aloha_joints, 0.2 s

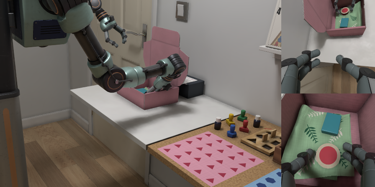R joints 24 -6 72 34 -94 -7, 543 -47 30, -1 63 -78, 98 17 12, 63, tips 0 -41 145, 12 40 147, -12 40 147. L joints 20 37 104 68 -91 15, 551 278 217, 35 -53 -78, -93 -7 -37, 34, tips 0 26 145, 12 -25 146, -12 -25 147. Torso joints 742. Base. Camera -291 -1184 561, 52 78 -35, 84 -55 3
[0.343, 0.638, 1.817, 1.187, -1.595, 0.270, 0.27, 0.000, 0.026, 0.145, 0.012, -0.025, 0.146, -0.012, -0.025, 0.147, 0.416, -0.097, 1.254, 0.590, -1.638, -0.120, 0.50, 0.000, -0.041, 0.145, 0.012, 0.040, 0.147, -0.012, 0.040, 0.147, 0.742, 0.000, 0.000, 0.000]

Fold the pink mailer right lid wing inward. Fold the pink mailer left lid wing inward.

[0.343, 0.639, 1.817, 1.188, -1.595, 0.270, 0.26, 0.000, 0.026, 0.145, 0.012, -0.025, 0.146, -0.012, -0.024, 0.146, 0.414, -0.095, 1.293, 0.593, -1.668, -0.101, 0.50, 0.000, -0.041, 0.145, 0.012, 0.040, 0.147, -0.012, 0.040, 0.147, 0.742, 0.000, 0.000, 0.000]
